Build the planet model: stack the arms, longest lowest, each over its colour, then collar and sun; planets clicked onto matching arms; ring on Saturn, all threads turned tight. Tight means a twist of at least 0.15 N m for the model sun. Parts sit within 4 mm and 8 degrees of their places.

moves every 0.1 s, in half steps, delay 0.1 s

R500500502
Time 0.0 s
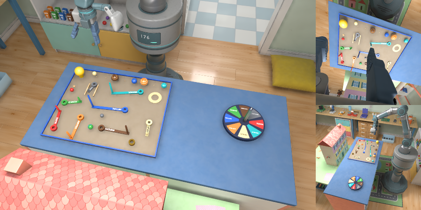C556 R422676450500600500598500478090e462566523

R500506502
R502518502e500516500
R502534502e500534500
R502548502e500546500
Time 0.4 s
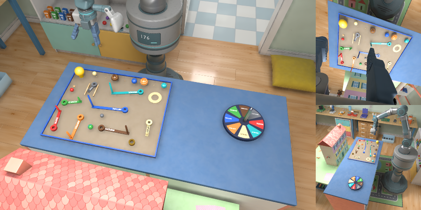C556 R422678450500600500598500478090e462566523

R500556502e497548497
R500552502e500546498
R500546502e500544500
R500542502e500542502
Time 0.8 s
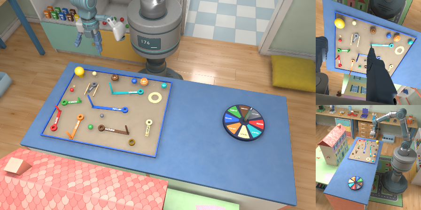C556 R422689450500600500598500478090e462576522

R500544502e500542500
R500542502e500542502
R502538502e503542503
R502528502e503538505
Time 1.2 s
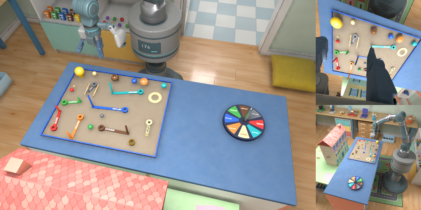C556 R422698450500600500598500478090e462585522

hold
hold
hold
hold
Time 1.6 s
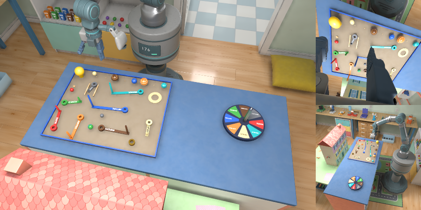C556 R422700450500600500598500478090e462590523

hold
B501501500
B509506500
B522514500
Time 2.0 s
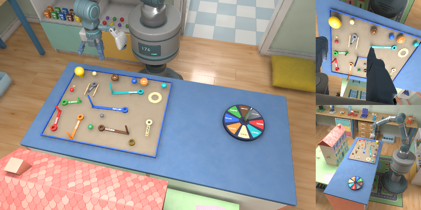C556 R422700449500600500598500478090e462590523

B535522500
B541526500
B540525500
B530519500
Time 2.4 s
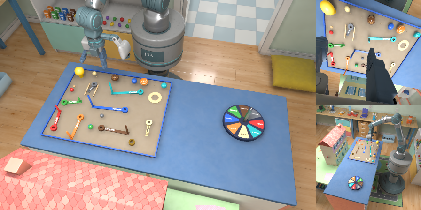C556 R429700431500600500598500478090e469590505

B516510500
hold
hold
hold
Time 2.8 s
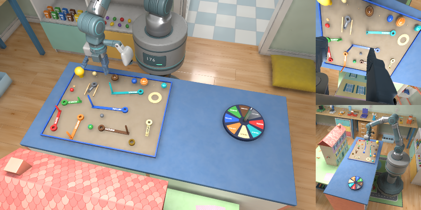C556 R431700427500600500598500478090e471590500

hold
hold
hold
R507516494500514500496
R513532485500530498488
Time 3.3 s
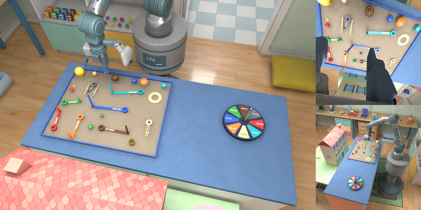C556 R430700427500600500598500478090e470590500

R519550477499544496500
R520558472497552497493
R524564470497558497500
R526566469498560496492
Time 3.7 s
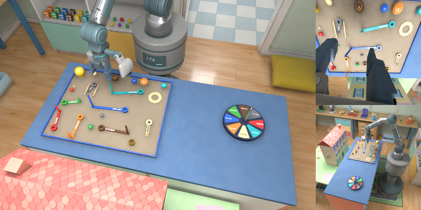C556 R434709423502600499588498452071e469593494

R527566469498562497500
R526566466496562498492
R525564466496562499500
R525566469496562499493
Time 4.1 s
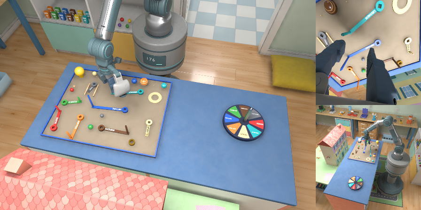C556 R439724415503600496554495416055e467600483

R525566468496560500500
R524566469496560500493
R522560469494556500500
R521554473494552499500
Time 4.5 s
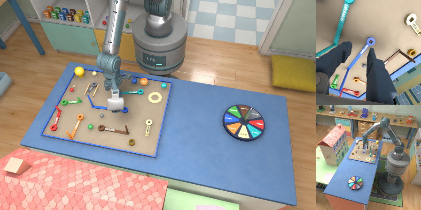C556 R444736409501600494519494402041e467605476

R516542479496540500497
R512530486498526500500
R505514494498514500500
R502506500
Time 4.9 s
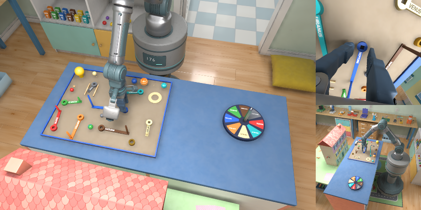C556 R447745404499600491489491401038e468610470

hold
hold
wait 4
R501500504
hold
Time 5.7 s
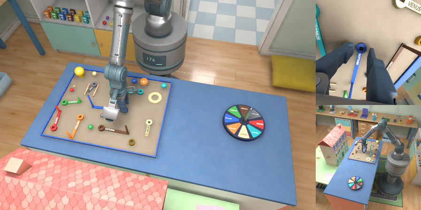C556 R447745404499600490487490401038e468610469

hold
hold
R500518502
R501534504500500502500
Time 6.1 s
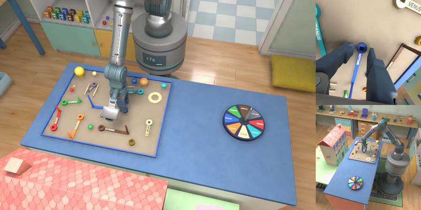C556 R447745404499600490487490401038e468610470

R501538504
R503528504
R503516504
hold
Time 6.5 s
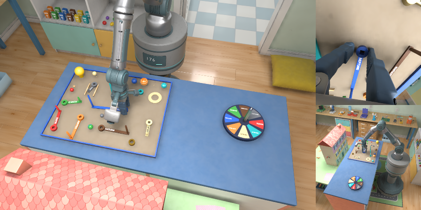C556 R447752404498600491487491401038e467613467

hold
R500500502500500500485
hold
hold
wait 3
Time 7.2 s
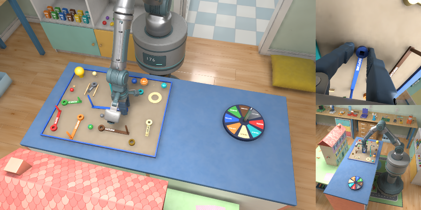C556 R447752405498600491487491401037e467613466

hold
hold
hold
R500500500500500500490
hold
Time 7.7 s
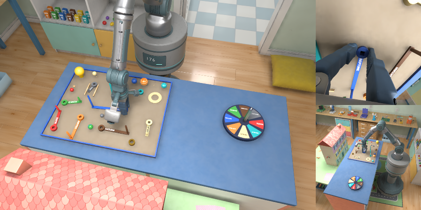C556 R447752404499600491487491401030e467613466

R500502502
hold
hold
hold
R518482499
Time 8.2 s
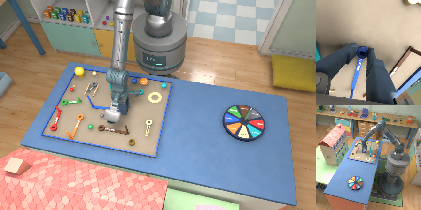C556 R447752404499600491487491401030e467614466

R538462496
R570454493
R594462492500502500500
R612470489
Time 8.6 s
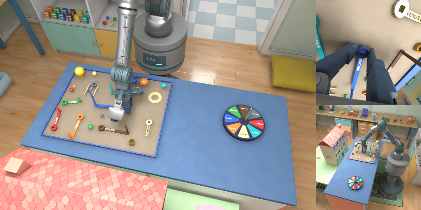C556 R455746404498600491487490401030e472610469

R614472488
R615474487500502498500
R613474488
R616474489
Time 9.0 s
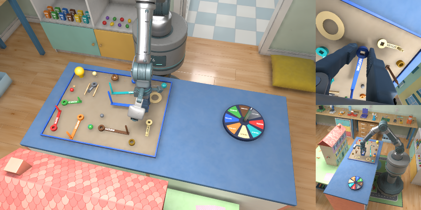C556 R478740401498600491486490402030e485606471

R616474488500502500500
R616474488
R614474488
R614474487500502498500
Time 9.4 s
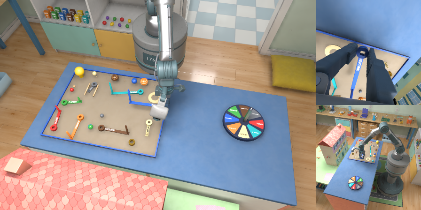C556 R502734398497600491484490402030e497604472

R614474489
R614474489
R614474488
R614474488500502498500
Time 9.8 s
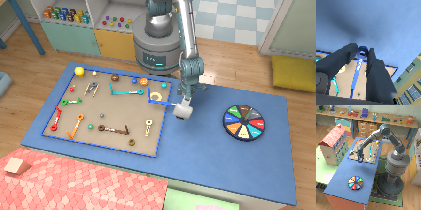C556 R525729395498600491483490402030e508605473

R614474488
R612474488
R612474489500502500500
R614472489
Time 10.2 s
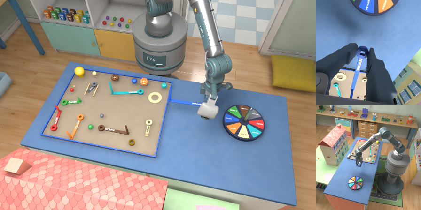C556 R549723393498600491482491402030e519609473

R614474488
R612474488500502498500
R612474488
R606478489
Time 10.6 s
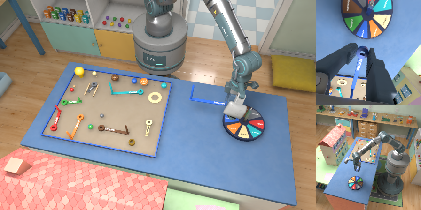C556 R576717389498600491480491402030e533619470

R596484490
R572496494
R546506496
R520508498
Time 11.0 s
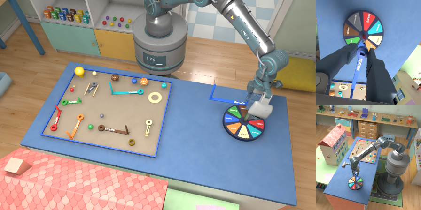C556 R593714388498600491480491402030e540627468

hold
hold
R498500502500502500500
hold
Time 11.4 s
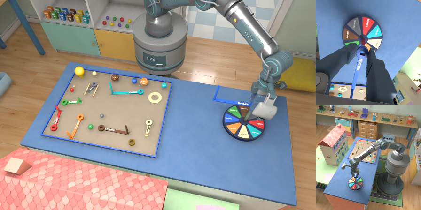C556 R595715387498600491480491402030e542629468

hold
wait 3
R497500503
hold
R497500503
